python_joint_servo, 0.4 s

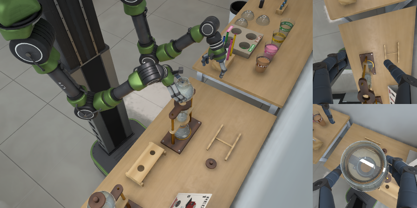R joints -46 5 123 -143 90 -85, 385 180 399, 43 38 -82, 66 -75 0, 92, tips 0 -54 146, 12 54 147, -12 56 147. L joints 34 0 132 21 -103 148, 396 405 367, -9 5 -99, 99 -13 -9, 90, tips 0 54 146, 12 -53 147, -12 -53 146. Torso joints 749. Base. Camera 854 -381 1286, -45 39 -80, 71 70 -6
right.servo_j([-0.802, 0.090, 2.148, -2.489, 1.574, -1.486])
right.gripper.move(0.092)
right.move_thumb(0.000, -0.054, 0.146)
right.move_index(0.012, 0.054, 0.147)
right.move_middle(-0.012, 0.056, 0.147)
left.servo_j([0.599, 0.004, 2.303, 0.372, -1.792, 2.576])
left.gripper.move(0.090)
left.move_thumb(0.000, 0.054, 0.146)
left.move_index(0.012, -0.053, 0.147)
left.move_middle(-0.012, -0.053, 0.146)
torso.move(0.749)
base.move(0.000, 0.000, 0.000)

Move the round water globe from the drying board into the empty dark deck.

right.servo_j([-0.801, 0.098, 2.137, -2.484, 1.571, -1.492])
right.gripper.move(0.077)
right.move_thumb(0.000, -0.027, 0.144)
right.move_index(0.012, 0.031, 0.146)
right.move_middle(-0.012, 0.031, 0.147)
left.move_middle(-0.012, -0.052, 0.147)
